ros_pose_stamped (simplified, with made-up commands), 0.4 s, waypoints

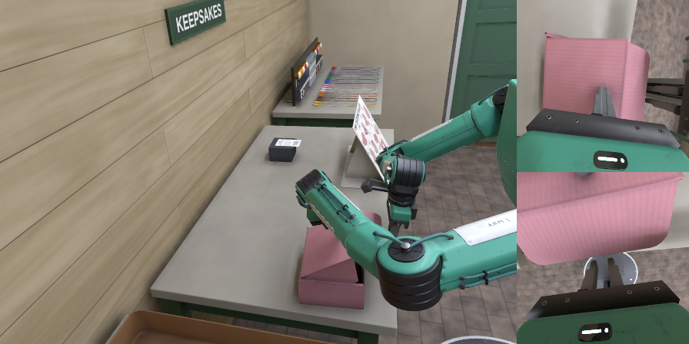R 419 -11 150, 11 0 -99, -1 -100 0, 20. L 558 -13 169, -33 -37 -87, -94 9 32, 0. Base. Camera 561 943 861, 20 -86 -46, -98 -18 -8
right_pose: {position: {x: 0.4189, y: -0.0107, z: 0.1505}, orientation: {x: 0.998, y: -0.007, z: 0.055, w: 0.001}}
right_gripper: {position: 0.0200}
left_pose: {position: {x: 0.5577, y: -0.0131, z: 0.1688}, orientation: {x: 0.673, y: -0.694, z: 0.018, w: 0.256}}
left_gripper: {position: 0.0000}
base: {forward: 0.0000, left: 0.0000, turn_left: 0.000}

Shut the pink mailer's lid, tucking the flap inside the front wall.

right_pose: {position: {x: 0.4256, y: -0.0115, z: 0.1516}, orientation: {x: 0.998, y: -0.005, z: 0.056, w: 0.000}}
left_pose: {position: {x: 0.5578, y: -0.0130, z: 0.1686}, orientation: {x: 0.674, y: -0.693, z: 0.017, w: 0.255}}
left_gripper: {position: 0.0003}
base: {forward: -0.0003, left: 0.0006, turn_left: 0.001}
